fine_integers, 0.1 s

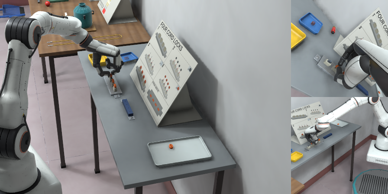R 640 297 36, 4 -24 -97, 95 -30 11, 0, tips 24 55 154, 26 79 157, 9 63 94, -14 60 84, -31 58 76. Base. Camera -268 -1226 1077, 49 68 -55, 82 -58 1
64014,29737,3644,23646,17099,-1660,0,2446,5458,15433,2588,7909,15687,897,6297,9392,-1375,5952,8387,-3051,5792,7643,0,0,0

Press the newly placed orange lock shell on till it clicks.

63933,29697,3821,23714,17065,-1043,0,2427,5766,15366,2681,7682,15507,890,6299,9382,-1393,5898,8399,-3007,5741,7696,-1,-2,0
